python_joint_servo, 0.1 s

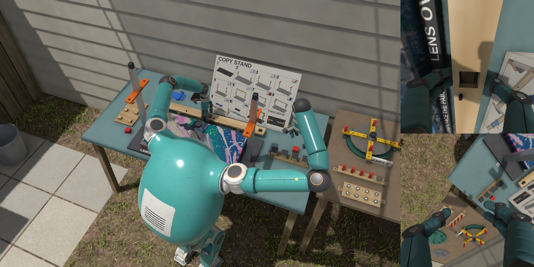R joints 119 98 -62 113 111 -109 -14, 407 -347 1136, 15 -7 -99, 50 87 1, 60, tips 0 -39 145, 12 38 146, -12 38 147. L joints 107 58 -123 67 -50 47 26, 595 317 740, 4 -13 -99, 97 24 1, 56, tips 0 40 145, 12 -33 147, -12 -33 147. Torso joints 425. Base. Camera -631 -639 2346, 50 43 -75, 61 -79 -4
right.servo_j([2.074, 1.712, -1.075, 1.971, 1.931, -1.900, -0.240])
right.gripper.move(0.060)
right.move_thumb(0.000, -0.039, 0.145)
right.move_index(0.012, 0.038, 0.146)
right.move_middle(-0.012, 0.038, 0.147)
left.servo_j([1.867, 1.010, -2.141, 1.166, -0.872, 0.814, 0.459])
left.gripper.move(0.056)
left.move_thumb(0.000, 0.040, 0.145)
left.move_index(0.012, -0.033, 0.147)
left.move_middle(-0.012, -0.033, 0.147)
torso.move(0.425)
base.move(0.000, 0.000, 0.000)

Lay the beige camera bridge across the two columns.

left.gripper.move(0.038)
left.move_thumb(0.000, 0.012, 0.138)
left.move_index(0.012, -0.015, 0.142)
left.move_middle(-0.012, -0.015, 0.142)
